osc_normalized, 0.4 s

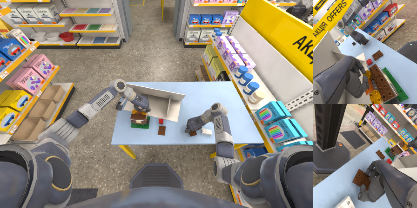R 384 -242 763, 0 0 -100, -25 97 0, 20, tips 16 22 107, 17 70 108, 6 43 74, -10 41 66, -22 39 60. L 469 85 882, 0 0 -100, 12 99 0, 0, tips 17 -37 107, 19 -57 108, 6 -43 72, -10 -41 63, -22 -39 57. Base. Head 0 56. Camera 104 0 1512, 56 0 -83, 0 -100 0

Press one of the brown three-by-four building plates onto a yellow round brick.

[0.000, 0.000, 0.000, 0.000, 0.000, 0.000, 0.90, -0.001, 0.017, -0.009, 0.009, -0.017, -0.010, 0.000, 0.000, -0.016, 0.000, 0.000, -0.019, 0.006, 0.000, -0.022, -0.002, 0.000, 0.026, 0.000, 0.000, 0.000, 1.00, 0.000, 0.000, 0.000, 0.000, 0.000, 0.000, 0.001, 0.000, 0.007, 0.000, 0.001, 0.021, 0.002, 0.001, 0.010, 0.000, 0.000, 0.000, 0.000, 0.000]
